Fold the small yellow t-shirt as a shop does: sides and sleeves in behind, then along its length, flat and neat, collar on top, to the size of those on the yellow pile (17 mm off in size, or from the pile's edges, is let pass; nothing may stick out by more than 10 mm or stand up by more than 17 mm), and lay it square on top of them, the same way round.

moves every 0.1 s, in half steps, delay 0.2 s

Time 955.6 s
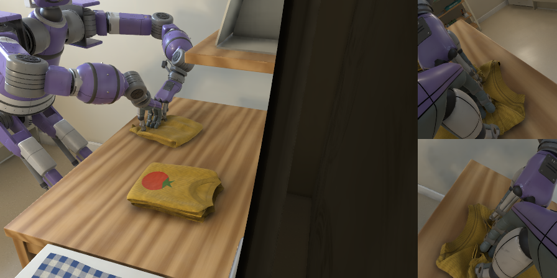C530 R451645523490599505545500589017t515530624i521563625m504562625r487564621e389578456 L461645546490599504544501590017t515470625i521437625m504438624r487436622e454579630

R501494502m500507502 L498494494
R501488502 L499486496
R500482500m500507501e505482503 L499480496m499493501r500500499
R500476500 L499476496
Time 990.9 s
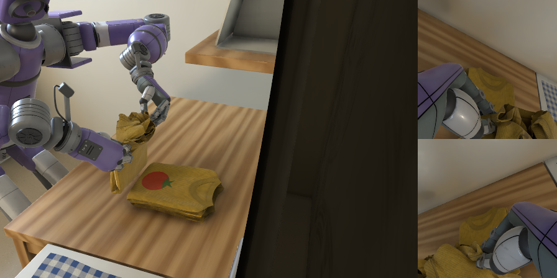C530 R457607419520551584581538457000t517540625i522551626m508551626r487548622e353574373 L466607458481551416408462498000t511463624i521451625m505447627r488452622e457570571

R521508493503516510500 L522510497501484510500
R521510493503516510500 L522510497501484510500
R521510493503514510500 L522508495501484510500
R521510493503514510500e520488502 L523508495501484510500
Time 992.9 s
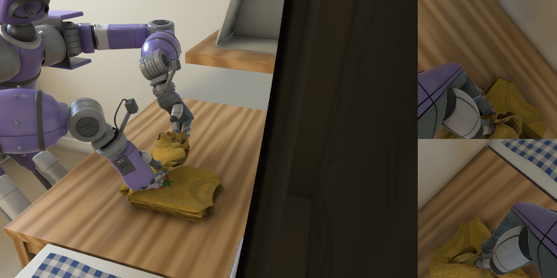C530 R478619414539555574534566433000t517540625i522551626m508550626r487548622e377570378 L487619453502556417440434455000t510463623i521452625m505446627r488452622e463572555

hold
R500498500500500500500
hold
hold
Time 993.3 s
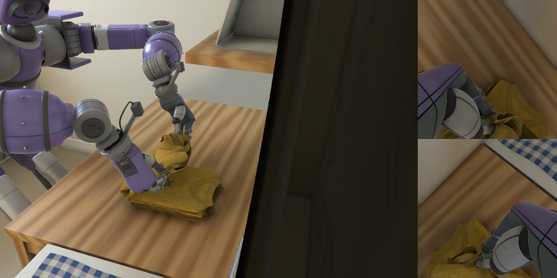C530 R478620414539556573532567433000t517540625i522551626m508550626r487548622e378570379 L487620453502556417441434454000t510463623i521452625m505446627r488452622e463573554

hold
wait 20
R502502499501502504500 L502502499499498504500
R504504499502502506500 L506504498500498506500
R508506498503504510500 L510506497501496510500e501494491
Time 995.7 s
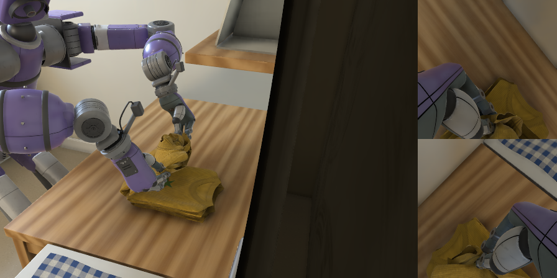C530 R479620414539556574531567433000t517540625i522551626m508550626r487548622e379570379 L488620453502556417442433454000t510463623i521452625m505446627r488452622e463573554

R510506497504506513500 L510506497502494514500
R512508498506506519500 L512508498504494518500
R516510497507506521500 L514510498503494522500
R516510497507508521500 L516510497504494524500
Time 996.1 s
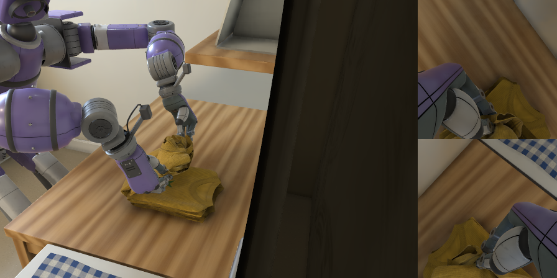C530 R480622413536557574521572434000t517540625i522551626m508550626r487548622e383570381 L490622452499557418451428451000t509463623i521452625m505446627r488452622e463572552

R513510496507506523500 L514510498504494524500
R513510496507504523500 L511510496503494522500
R511510496509504522500 L511510496503496522500
R510510497509504520500 L510510499503498522500
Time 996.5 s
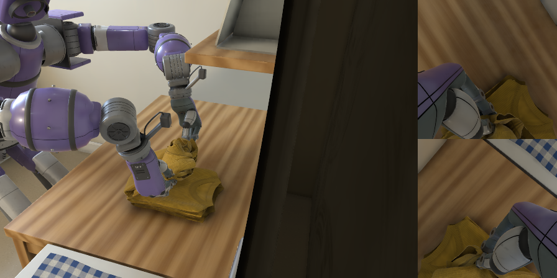C530 R483624412529558576506578438000t517540625i522551626m508550626r487548622e392570386 L492624452493558419467422447000t509463623i521452625m505446627r487452622e464574548

R510508497509504520500 L510508499501498523500
R510508497509504522500 L510508499502496525500
R510510497510502524500 L510510499502498527500
R510510497510500524500 L510508499502498525500
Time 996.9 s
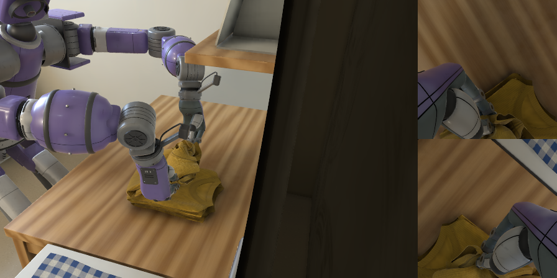C530 R485626412522557579491582444000t517540625i522552626m508550626r487548622e401572393 L494626451484557419483418446000t509463623i521452625m505446627r487452622e464576543

R510508497509500522500 L508508499502498525500
R508506498508502518500 L506506500500500521500
R502502499504502511500 L504504499500500515500
Re525506546 L504504499502500512500
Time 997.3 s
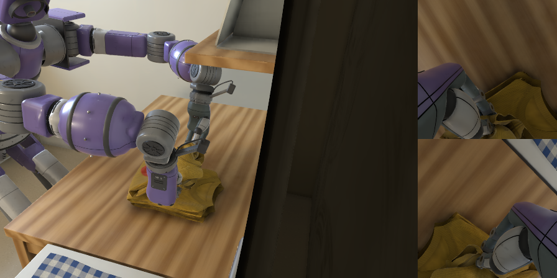C530 R487627412513554583477583450000t517540625i522552626m508550626r487548622e415576410 L496627451474554420498417445000t509463623i521453625m505446627r487452622e464579537

R497500497501500502500e512502524 L504504499501500510500
Re508502518 L502504499501500508500
L503502501
R500500500
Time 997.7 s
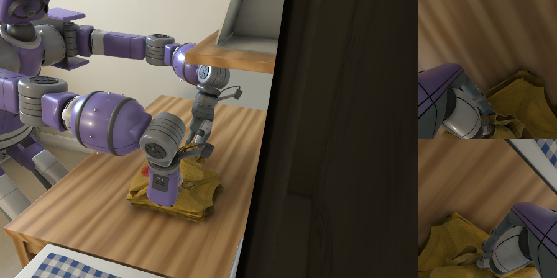C530 R486627412512553584475583450000t517540625i522552626m508550626r487548622e418577416 L496628451470552420505417444000t509463623i521453625m505446627r487452622e464580533

hold
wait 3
R500502500 L500502500
R500504500e494500494 L502504499
R502506499499500498500e498502492 L502506499499500498500
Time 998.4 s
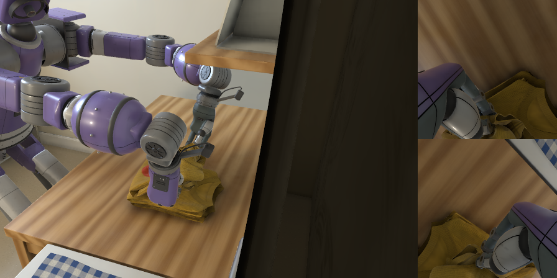C530 R486627412512553584475583450000t517540625i522552626m508550626r487548622e418577416 L496628451470552420505417444000t509463623i521453625m505446627r487452622e464580533

R504508499e498502501 L504508499
R504510499499500498500e499506504 L504510501499500498500
R506512498499500498500e499506504 L504512501499500498500e497500499
R504512499501500496500e502508508 L504512501499500496500e503498503
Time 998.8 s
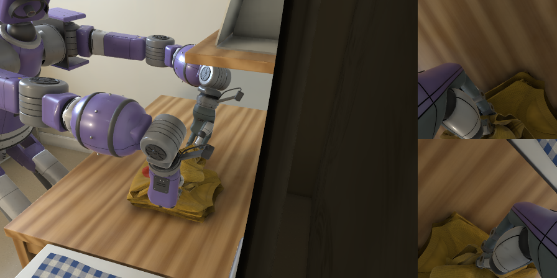C530 R487629412512554583476583450000t517540625i522552626m508550626r487548622e418577415 L497630451471552420504417445000t509463623i521453625m505446627r487452622e464581533

R503510497e503508510 L504510499499500496500
R503512497499502496500e496506487 L502510499499500496500
R504512499499500496500e479500467 L503512501499500496500
R503506497498500494500 L503510501498500494500
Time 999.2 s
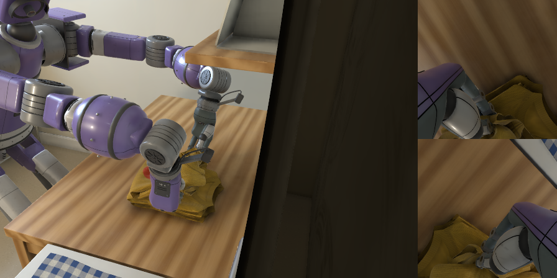C530 R488632411513553583478584450000t517540625i522552626m508550626r487548622e418579415 L498632451472552419502416445000t509463623i521453625m505446627r487452622e464581533

R499510498500500494500 L503512501498500494500
R502508499500502494500 L503508501496500495500
R500508500501502496500 L500508500497500497500
R500506500501500496500 L500506500
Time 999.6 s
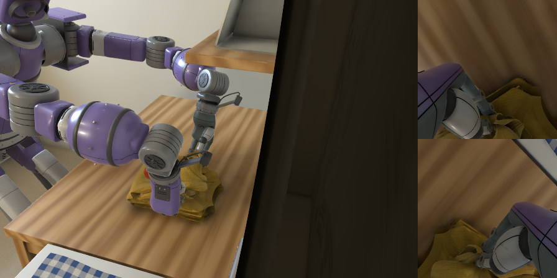C530 R488634411516553583482585450000t517540625i522552626m508550626r487548622e413579407 L499634451474552419498415447000t509463623i521453625m505446627r487452622e464582535

R502504499 L502504499499500498500
hold
R500502500
hold
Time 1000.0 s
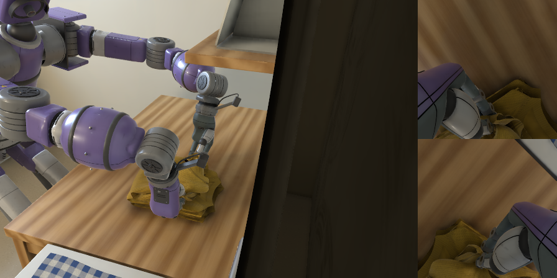C530 R489635411517553583484585450000t517540625i522552626m508550626r487548622e412579406 L499635451475551418497415448000t509463623i521453625m505446627r487452622e464583536

hold
hold
R500498500t503538479 Lt511464482i497521489
R500498500502500499500t501527487i498485493m497494496r500504500 L500498500497500499500t509475489i498512494m500509494r500496500
R500498500501500497500t499506496i499500498m497505498r500511501 Lt507493498i500494501m499498497r500492500
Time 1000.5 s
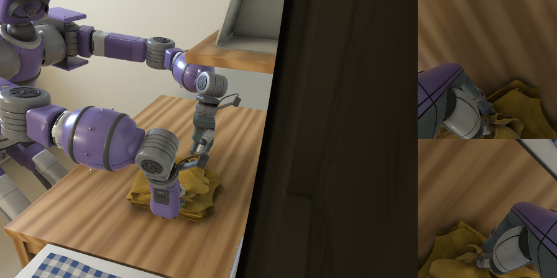C530 R489635411517552583484585450000t517540625i522552626m508550626r487548622e412579406 L499636451475551418497415448000t509463623i521453625m505446627r487452622e464583536

R500498500501500497500t498492499i499510499m497512500r500514500 L499498503497498499500t506505501i499490500m499492499r500488500
R499496498501500497500t498489500i499511499m498513500 Lt506508501i499484501m500492499r500491500
R499496498501500497500t498487501i500510499m498511501r500507499 L501498502497500499500t505510501i498486499m500493499r500492500
R499498496501500496500t499494501i500504500m499504500 L501498502499500496500t502506501i499491500m500497500
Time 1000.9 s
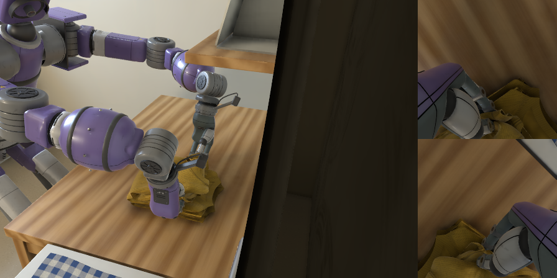C530 R489635411518551584485586451004t516539623i521557625m505557625r487559622e411579404 L499635451476550417496414449005t513463623i522446625m504441625r487443622e464583538

R498500494m500500501 L501500504499500496500t500501500i499498500
R498500494499500496500t500501500i500498500 L501500508499500496500t499498500i500498500m500499500r500501500
R499500492 L501500510t499493499i500501500m500501500r500503500
R496500489 L504500511499500498500t500489498i500504499m500502499
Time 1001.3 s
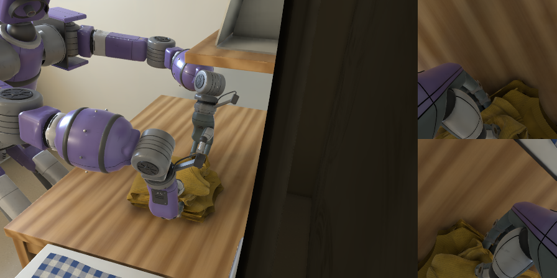C530 R488634410519551584487586451019t515530625i521564625m504564625r487563621e409579402 L499635452477550416494414450019t516470624i521436625m504436625r487437622e464583540

R496500489499500498500 L503500510t501488497i500506499m500503499
R496500487 L502500512499500498500t500503501i500498501m500499500r500498500
R496500487499500498500 L502500514t499508502i500498501m500499501r500497500
R495500485 L503500516499500498500t499510502m500499501r500497500
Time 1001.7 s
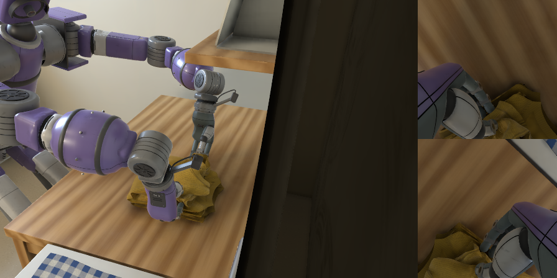C530 R488634408520551584489586450018t515531624i521563625m504563626r487563621e408579400 L499635454478550416493413450005t516459622i521440624m504438624r487440622e464583542

R495498485499500498500 L502498514499500496500
R495496485498500494500 L504496518501500496500
R493494483496500493500 L500494519503500495500
R490492482496500493500 L500492521502500493500
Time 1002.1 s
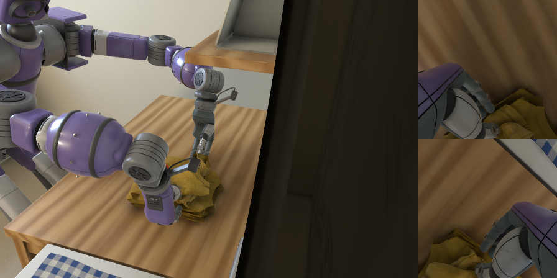C530 R487634405521551583490586450018t515531624i521563625m504563626r487563621e406579398 L500635457479550416491413451017t515469624i521437625m504437625r487437622e463582546

R490490482494500496500 L498490520501500491500
R491490486494500496500 L499490517502500493500
R493494490497500497500e483486487 L499492511501500496500
L500496506
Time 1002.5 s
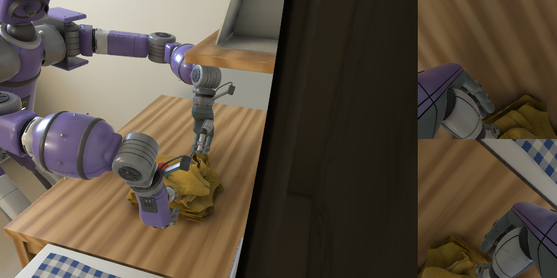C530 R485632401523553581494584447018t515531624i521563625m504563626r487563621e401577393 L500633462482552417486415449017t515469624i521437625m504437625r487437622e463581551

L501500502
R501500502500500500500
R500500500
L500500500502502499500
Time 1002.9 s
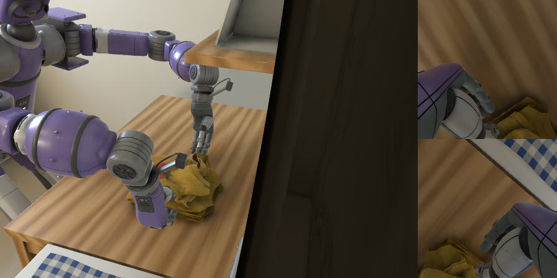C530 R484632400524554581495584446018t515531624i521563625m504563626r487563621e400576392 L500632463483553417485415449017t515469624i521437625m504437625r487437622e463581552

R499498498498498501500 L498498501
R497496499496496501500 L497496503504504499500
R493492498492494501500 L496492506508508498500
R490488495490490501500 L494488506510510497500
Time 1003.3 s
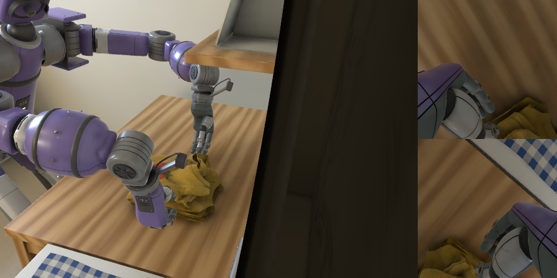C530 R484631399523554581496583445018t515531624i521563625m504563626r487563621e400576393 L500632463482554418485416449017t515469624i521437625m504437625r487437622e463580552

R487484494488486502500 L492484507513514496500
R486482494484484501500 L489482510515516493500
R484480495482482502500 L487480511517518493500e503472489
R482480495482480502500 L486480509517520493500e502470487
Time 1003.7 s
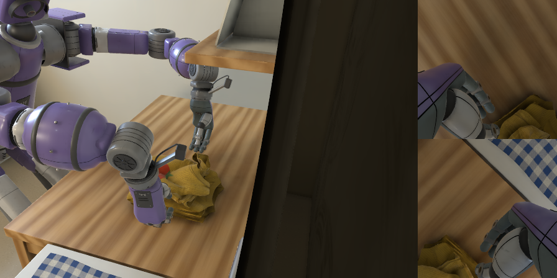C530 R482629398516561577500578438018t515531624i521563625m504563626r487563621e399572391 L498629465476561424477421443017t515469624i521437625m504437625r487437622e463577550

R482480495481478500500 L484478509517522493500
R482480495481476500500 L484480509518522492500
R480478498481476500500 L484480509518524490500
R481480500483478499500 L483480507513524489500
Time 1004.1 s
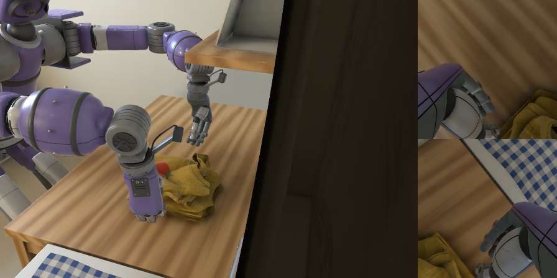C530 R477625397505572569510569428018t515531624i521563625m504563626r487563621e396567390 L494625467470571437464430439017t515469624i521437625m504437625r487437622e464571548

R484482501485478499500 L483482505513522489500
R484484503485478499500 L485484505512522492500
R486486502486480496500 L486488502510520493500
R487486506488478495500 L486486502510522493500
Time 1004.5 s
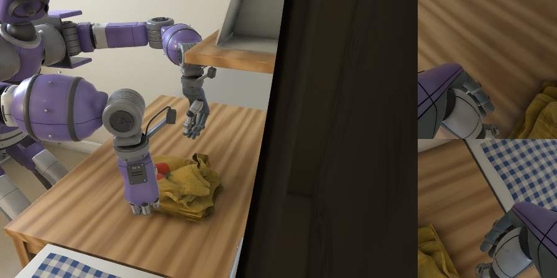C530 R473621396494580559524559423018t515531624i521563625m504563626r487563621e393563388 L491621470466580451448440439017t515469624i521437625m504437625r487437622e463567547

R485486507489478497500 L484486503510522493500
R483488507489476497500 L484488501508524491500
R483488507488474495500e480484492 L482486502507526489500
R483486507490472495500 L482486502508528491500
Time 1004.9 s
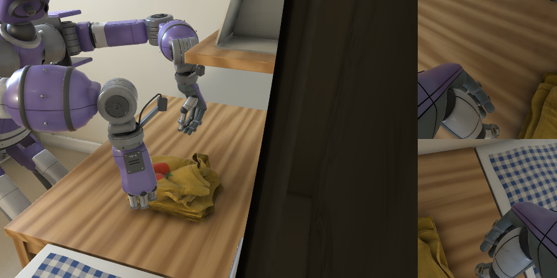C530 R469618397488586550538550423018t515531624i521563625m504563626r487563621e389561386 L487619471463585463435448444017t515469624i521437625m504437625r487437622e463564546

R483486507490472495500 L482488502508528491500e496480501
R483488505490472495500 L481488500507528489500
R482488508489470493500 L479486500507530489500
R482486508489470493500 L480486502507530489500
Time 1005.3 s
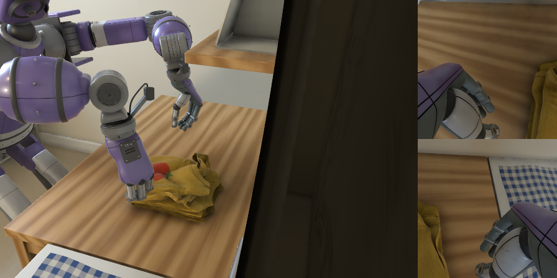C530 R466615398482590539556542429018t515531624i521563625m504563626r487563621e385558383 L483616471464590476421457457017t515469624i521437625m504437625r487437622e463561546

R482486508489470493500 L480486502505530488500
R482488508491468492500 L479488500505532488500
R480488509493468492500 L479488500503532489500
R480488509493468492500 L479488500503532489500
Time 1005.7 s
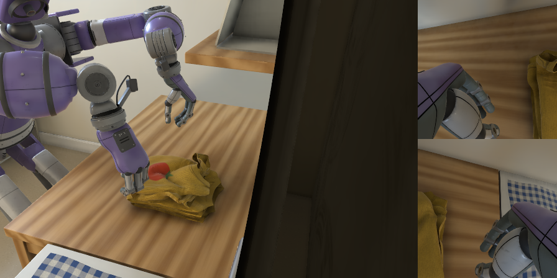C530 R461613400479594527573533441018t515531624i521563625m504563626r487563621e379558381 L479613472468594488409466475017t515469624i521437625m504437625r487437622e462558547

R482488508493470490500e467494490 L478488503503532489500
R482488508493470492500 L480488502503530489500
R482490508495470491500 L480488502501528491500e495488512
R483490505495472491500 L482490502499528492500e495488516
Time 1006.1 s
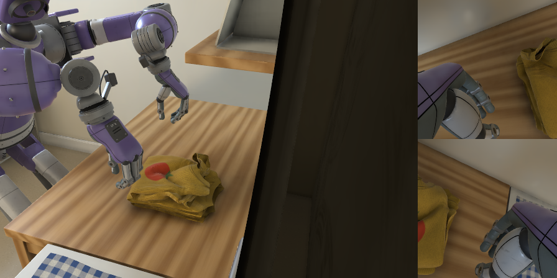C530 R457610401481597516588524458018t515531624i521563625m504563626r487563621e372557378 L475611473475597497403475497017t515469624i521437625m504437625r487437622e462557550

R483490505497474490500 L482492502499528490500
R483490507498474492500 L482490502499526490500
R483492505498476492500 L484490501499524492500
R485492505498476492500 L484492501500522494500
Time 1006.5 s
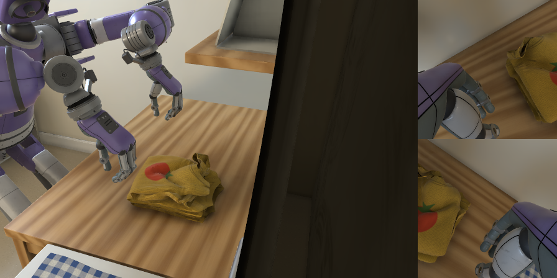C530 R453608402485598509596517477018t515531624i521563625m504563626r487563621e366558376 L471609473482598502403482518017t515469624i521437625m504437625r487437622e461555553

R487494504498478494500 L485494500498522494500
R489494504498482494500 L488494502498520494500
R490494503500484494500 L489496504498516494500
R490494503501484496500 L490496501498514494500
